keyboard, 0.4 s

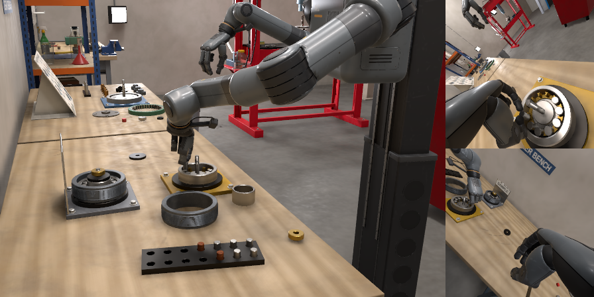R -31 224 1639, 0 100 1, -89 0 -47, 17, tips 17 30 124, 25 63 125, 6 63 125, -13 40 67. L -108 426 1214, -11 99 2, 0 2 -100, 1, tips 17 -33 108, 25 -56 109, 6 -44 67, -13 -42 60. Camera 492, 0 30 95, 100 0 0

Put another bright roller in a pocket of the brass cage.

R> x1 L> a3 f6 w1 x1
